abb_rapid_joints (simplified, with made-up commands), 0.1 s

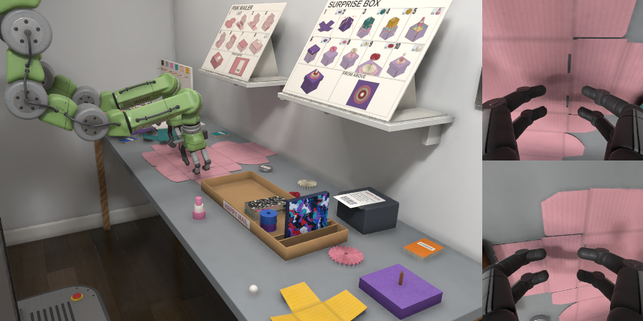R joints 2 -8 58 53 152 115 51, 554 -166 32, 15 18 -97, -2 98 18, 42, tips 18 -29 131, 18 28 130, -18 28 130, -18 -29 131. L joints -11 16 30 59 41 -117 -40, 609 93 33, 15 -5 -99, 1 100 -5, 51, tips 18 35 140, 18 -32 137, -18 -32 138, -18 32 138. Torso joints 707. Base. Camera -4 -1423 533, 48 81 -33, 86 -50 1
T_ROB_R: MoveAbsJ [1.9,-8.2,57.8,53.3,152.4,115.5,50.8], v10, fine, tool0;
T_ROB_R: g_MoveTo 41.7;
T_ROB_R: Set_thumb [18.4,-29.4,130.6];
T_ROB_R: Set_index [18.4,28.4,130.3];
T_ROB_R: Set_middle [-18.4,28.4,130.3];
T_ROB_R: Set_ring [-18.4,-29.0,130.7];
T_ROB_L: MoveAbsJ [-10.6,15.6,30.1,59.2,40.9,-117.5,-40.1], v10, fine, tool0;
T_ROB_L: g_MoveTo 51.3;
T_ROB_L: Set_thumb [18.1,35.3,139.6];
T_ROB_L: Set_index [18.4,-32.0,137.5];
T_ROB_L: Set_middle [-18.4,-31.9,137.5];
T_ROB_L: Set_ring [-18.4,32.2,138.2];
Set_torso [706.5];
Set_base [0.0,0.0,0.0];

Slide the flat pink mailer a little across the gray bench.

T_ROB_R: MoveAbsJ [1.0,4.1,48.9,47.6,155.7,105.3,55.2], v500, fine, tool0;
T_ROB_R: g_MoveTo 42.1;
T_ROB_R: Set_index [18.4,28.6,130.4];
T_ROB_R: Set_middle [-18.4,28.6,130.4];
T_ROB_R: Set_ring [-18.4,-29.3,130.8];
T_ROB_L: MoveAbsJ [-7.1,19.7,26.1,57.8,37.4,-108.7,-48.2], v300, fine, tool0;
T_ROB_L: g_MoveTo 57.9;
T_ROB_L: Set_thumb [18.1,37.0,137.3];
T_ROB_L: Set_index [18.4,-36.6,137.3];
T_ROB_L: Set_middle [-18.4,-36.5,137.4];
T_ROB_L: Set_ring [-18.4,37.5,138.0];
Set_base [0.2,0.0,0.0];
